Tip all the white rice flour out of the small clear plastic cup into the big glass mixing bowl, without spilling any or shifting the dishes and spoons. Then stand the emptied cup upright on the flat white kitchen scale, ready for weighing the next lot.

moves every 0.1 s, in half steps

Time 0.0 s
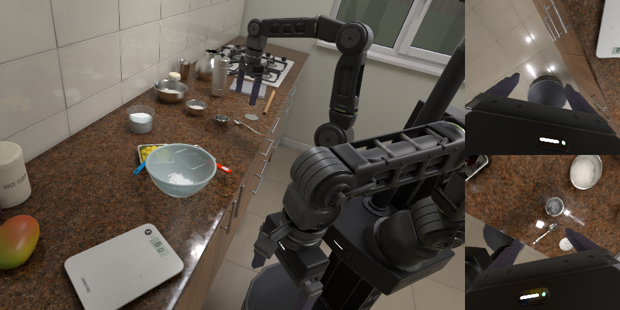C534 R539629541500600500457500590110e606547492 L544629330500600500457500590110e623554360

R502498499 L502498499
R495498497499500504500
R482498495496500509500
R460500491492500517500
R435502485488500524500
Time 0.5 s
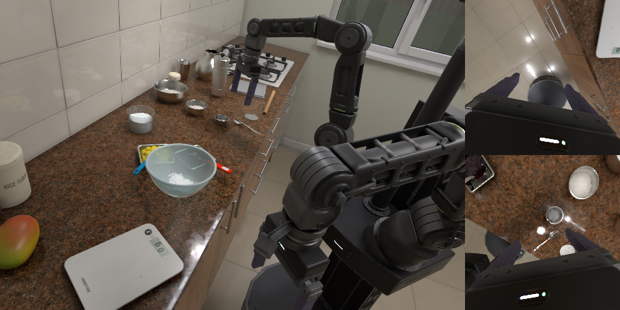C534 R532629540491600496457500590110e606547493 L544629330500600500456500590110e623555360

R420506482486500529500
R413508479485500534500
R409510480485500535500
R407512479485500535500
R406514477485500535500
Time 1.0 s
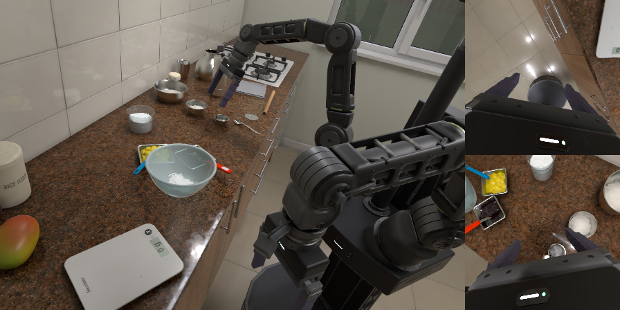C534 R507633534462591482456500590110e600549498 L544629330500600500456500590110e623555360

R407516479485502534500
R406520477483502536500
R403522476483500536500
R404526478485500535500
R403528476485500535500
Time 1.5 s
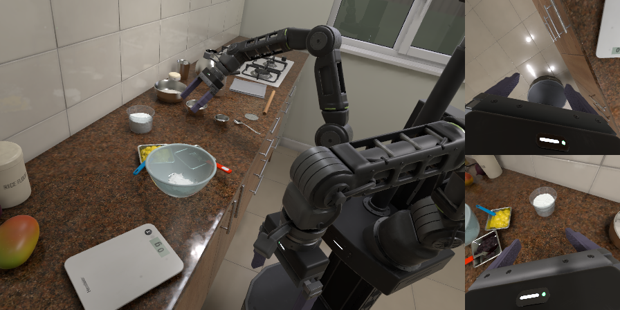C534 R480640528437571469456500590110e588555504 L544629330500600500457500590110e623555360

R406530477485502535500
R408530479485502534500
R426526482489502526500
R451516487493502519500e474532526
R477506492496500514500e489520518
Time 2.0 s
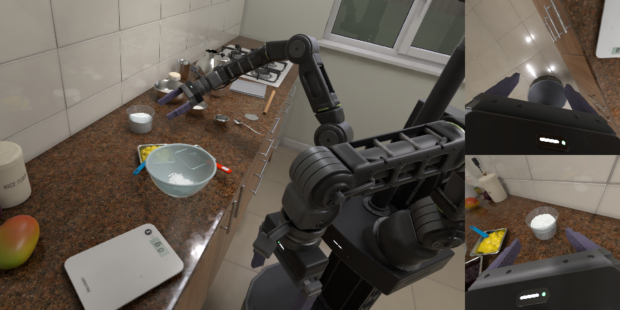C534 R460647523423551463457500590110e575565512 L544629330500600500457500590110e623554360

hold
R501498498
hold
hold
hold
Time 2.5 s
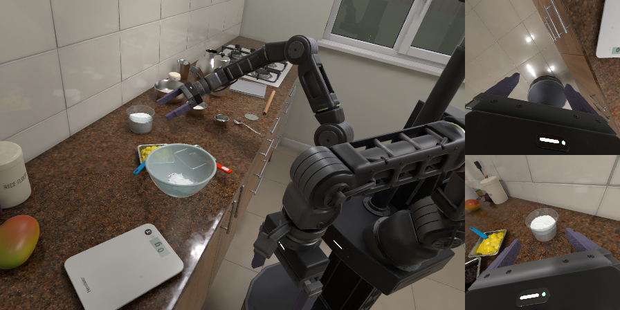C534 R460647523422550462457500590110e575566513 L544629330500600500456500590110e623554360

hold
R504494499
hold
R504496499 L504500499
hold
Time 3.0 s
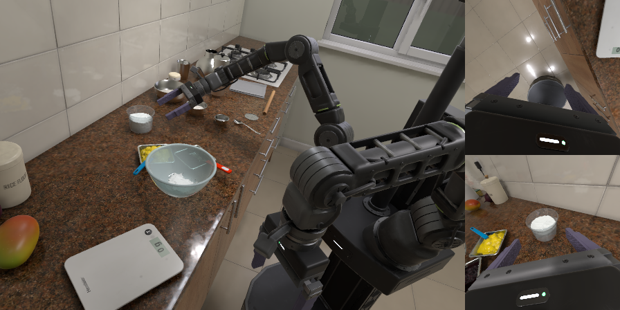C534 R460647523422550463457500590110e575566513 L544629330500600500457500590110e623554360

hold
R490504493
R473514487
R458522479
R449526473
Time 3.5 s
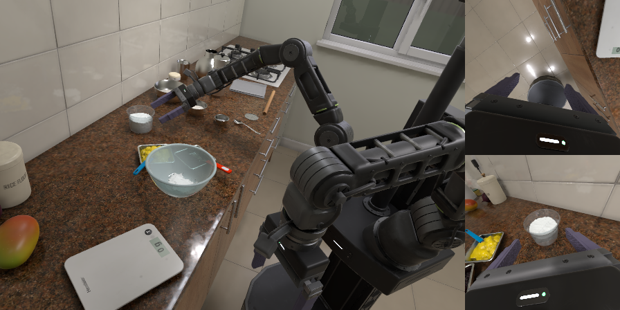C534 R453651519422550462456500590110e571570513 L544629330500600500456500590110e624554360

R444524472
R447520474
R452516477
R456512477
R461510480
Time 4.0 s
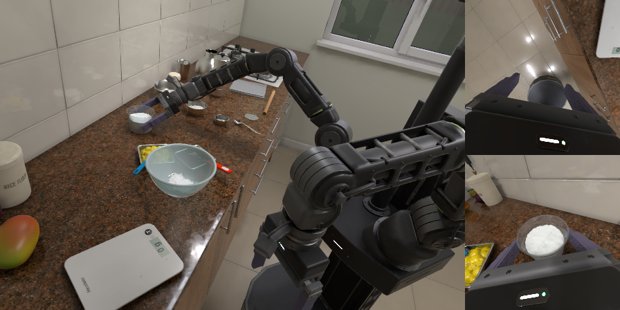C534 R438656512422550462456500590110e561579513 L544629330500600500457500590110e624554360

R468508482
R478504488
R488500493
R495496497
hold
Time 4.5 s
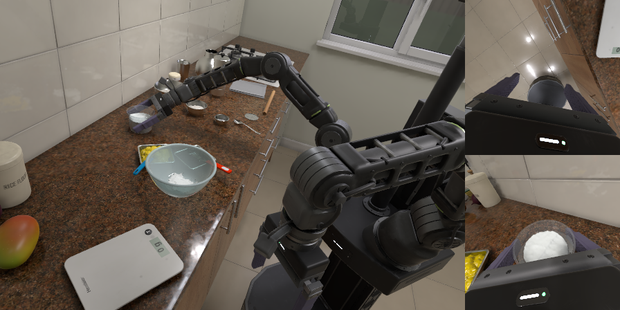C534 R433657510422550462457500590110e557583512 L544629330500600500457500590110e624554360

hold
hold
R504498499500500500496
hold
hold
